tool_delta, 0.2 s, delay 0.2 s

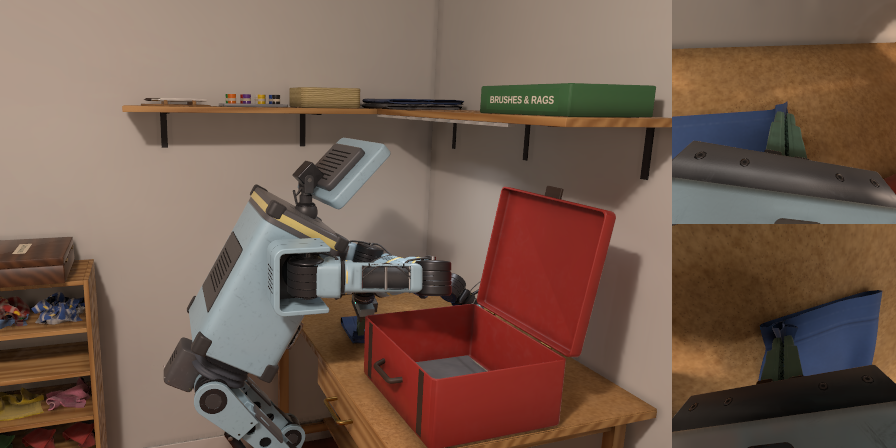R 91 728 1775, -5 97 24, -20 -25 95, 3. L 525 717 1746, 72 70 -6, -7 -1 -100, 2. Base. Camera 767, 0 21 98, 100 -2 0

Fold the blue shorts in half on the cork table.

R500495508500500500503 L489507513500498500498 B500500500
